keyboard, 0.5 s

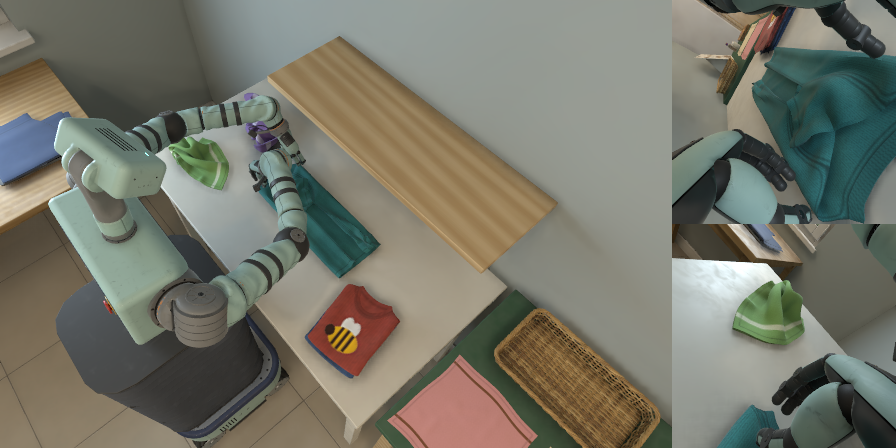R -240 1223 892, 0 100 0, -65 0 76, 24, tips 13 21 104, 18 57 105, 4 58 105. L -130 1224 983, 16 98 14, -66 0 75, 24, tips 13 -21 104, 18 -58 105, 4 -57 105. Base. Camera 1276, 0 86 51, 100 0 0

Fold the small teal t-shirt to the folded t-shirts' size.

R> f24 w1 L> d1 f24 s1 k2 e1
